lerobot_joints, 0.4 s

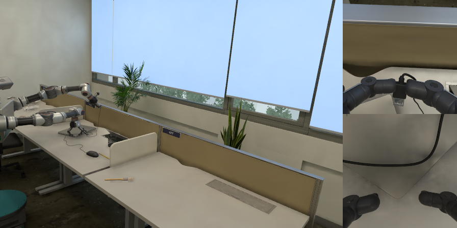R joints 88 -20 -87 27 -96 88 -138, 625 158 20, 5 0 -100, 99 8 5, 43, tips 0 -32 129, 23 102 129, 0 29 131, -23 100 132. L joints 110 26 -103 41 -106 71 -46, 846 370 240, 57 36 -74, 48 -88 -5, 8, tips 0 15 128, 23 -78 145, 0 -11 129, -23 -79 145. Torso joints 499. Base. Camera 667 -2303 861, 33 92 -24, 95 -32 7
{"right_j1.pos": 88.1, "right_j2.pos": -19.8, "right_j3.pos": -86.8, "right_j4.pos": 27.0, "right_j5.pos": -96.5, "right_j6.pos": 88.0, "right_j7.pos": -138.1, "right_grip.pos": 34, "right_thumb_x.pos": 0.0, "right_thumb_y.pos": -31.8, "right_thumb_z.pos": 129.1, "right_index_x.pos": 23.0, "right_index_y.pos": 102.2, "right_index_z.pos": 129.1, "right_middle_x.pos": 0.0, "right_middle_y.pos": 28.8, "right_middle_z.pos": 131.0, "right_ring_x.pos": -23.0, "right_ring_y.pos": 99.7, "right_ring_z.pos": 131.8, "left_j1.pos": 109.8, "left_j2.pos": 25.5, "left_j3.pos": -103.3, "left_j4.pos": 40.8, "left_j5.pos": -105.8, "left_j6.pos": 71.5, "left_j7.pos": -45.7, "left_grip.pos": 6, "left_thumb_x.pos": 0.0, "left_thumb_y.pos": 14.5, "left_thumb_z.pos": 127.6, "left_index_x.pos": 23.0, "left_index_y.pos": -78.3, "left_index_z.pos": 144.7, "left_middle_x.pos": 0.0, "left_middle_y.pos": -11.2, "left_middle_z.pos": 129.5, "left_ring_x.pos": -23.0, "left_ring_y.pos": -79.0, "left_ring_z.pos": 144.6, "t1.pos": 498.9, "forward.pos": 0.0, "left.pos": 0.0, "turn_left.pos": 0.0}

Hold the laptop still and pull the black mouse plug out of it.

{"right_j1.pos": 90.2, "right_j2.pos": -19.8, "right_j3.pos": -86.1, "right_j4.pos": 27.0, "right_j5.pos": -95.7, "right_j6.pos": 89.7, "right_j7.pos": -138.1, "right_grip.pos": 33, "right_thumb_x.pos": 0.0, "right_thumb_y.pos": -30.7, "right_thumb_z.pos": 128.9, "right_index_x.pos": 23.0, "right_index_y.pos": 102.3, "right_index_z.pos": 128.9, "right_middle_x.pos": 0.0, "right_middle_y.pos": 29.0, "right_middle_z.pos": 130.9, "right_ring_x.pos": -23.0, "right_ring_y.pos": 102.5, "right_ring_z.pos": 129.0, "left_j1.pos": 109.8, "left_j2.pos": 25.5, "left_j3.pos": -103.3, "left_j4.pos": 40.8, "left_j5.pos": -105.8, "left_j6.pos": 71.5, "left_j7.pos": -45.7, "left_grip.pos": 0, "left_thumb_x.pos": 0.0, "left_thumb_y.pos": -2.6, "left_thumb_z.pos": 116.6, "left_index_x.pos": 23.0, "left_index_y.pos": -77.9, "left_index_z.pos": 144.9, "left_middle_x.pos": 0.0, "left_middle_y.pos": 16.5, "left_middle_z.pos": 108.4, "left_ring_x.pos": -23.0, "left_ring_y.pos": -78.7, "left_ring_z.pos": 144.8, "t1.pos": 499.0, "forward.pos": 0.0, "left.pos": 0.0, "turn_left.pos": 0.0}
